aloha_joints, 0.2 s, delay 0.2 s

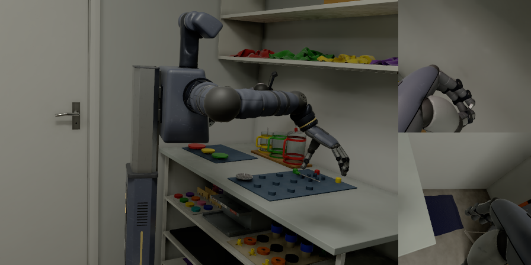R joints 69 101 -68 133 -120 73 -111, 399 -440 240, 0 0 -100, 87 -50 0, 96, tips 15 -12 123, 21 106 124, 4 106 125, -13 107 122, -28 104 102. L joints 41 43 -11 87 12 -58 108, 721 481 340, 89 -24 -39, -26 -97 0, 0, tips 15 -38 124, 24 -54 125, 6 -52 124, -10 -43 56, -22 -42 51. Torso joints 721. Base. Camera -263 -1557 565, 23 96 -19, 97 -22 5
[0.723, 0.755, -0.196, 1.525, 0.206, -1.020, 1.879, 0.00, 0.015, -0.038, 0.124, 0.024, -0.054, 0.125, 0.006, -0.052, 0.124, -0.010, -0.043, 0.056, -0.022, -0.042, 0.051, 1.197, 1.763, -1.182, 2.324, -2.098, 1.268, -1.945, 1.00, 0.015, -0.012, 0.123, 0.021, 0.106, 0.124, 0.004, 0.106, 0.125, -0.013, 0.107, 0.122, -0.028, 0.104, 0.102, 0.721, 0.000, 0.000, 0.000]

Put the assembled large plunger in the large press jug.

[0.692, 0.760, -0.185, 1.525, 0.207, -1.001, 1.883, 0.00, 0.015, -0.047, 0.121, 0.023, -0.051, 0.124, 0.006, -0.048, 0.123, -0.011, -0.043, 0.056, -0.022, -0.042, 0.052, 1.197, 1.757, -1.180, 2.324, -2.099, 1.274, -1.944, 1.00, 0.015, -0.012, 0.123, 0.021, 0.106, 0.124, 0.004, 0.106, 0.125, -0.013, 0.107, 0.122, -0.028, 0.104, 0.102, 0.721, 0.000, 0.000, 0.000]
